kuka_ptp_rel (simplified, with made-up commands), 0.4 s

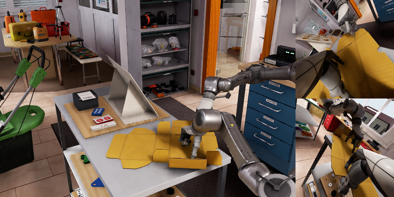R joints 35 65 -40 123 81 -51 -12, 561 -196 7, 7 15 -99, 39 90 16, 18, tips 16 27 123, 17 75 124, 7 47 80, -11 44 71. L joints 52 35 -50 110 54 -69 1, 637 18 14, 18 5 -98, -36 93 -2, 73, tips 9 11 132, 16 -110 135, 7 -47 80, -11 -43 71. Torso joints 663. Base. Camera 664 1046 692, 13 -91 -39, -99 -13 -2

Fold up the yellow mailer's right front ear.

R: PTP_REL {A1 0.34, A2 -0.81, A3 -0.49, A4 0.38, A5 -1.38, A6 -0.25, A7 1.35}
L: GRIP(57.6)
L: SET_index({index_x 1.2, index_y 0.4, index_z 1.0})
